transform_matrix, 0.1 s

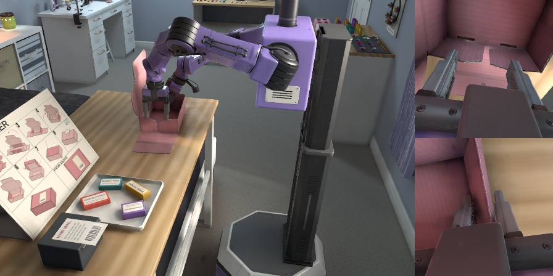R 536 -188 38, 43 -5 -90, 8 -99 9, 30. L 520 38 83, 2 0 -100, -100 -8 -1, 71. Base. Camera 91 1316 750, 15 -85 -50, -98 -18 1
right matrix: 0.900 0.075 0.428 0.536 0.107 -0.993 -0.051 -0.188 0.421 0.092 -0.902 0.038; gripper: 0.030
left matrix: 0.076 -0.997 0.015 0.520 -0.997 -0.076 -0.004 0.038 0.005 -0.015 -1.000 0.083; gripper: 0.071
base: 0.000 0.000 0.000

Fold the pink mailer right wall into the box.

right matrix: 0.819 0.075 0.568 0.544 0.142 -0.987 -0.076 -0.195 0.555 0.143 -0.819 0.038; gripper: 0.028
left matrix: 0.072 -0.997 0.009 0.519 -0.997 -0.072 0.002 0.039 -0.001 -0.010 -1.000 0.072; gripper: 0.072
base: 0.000 0.000 -0.001
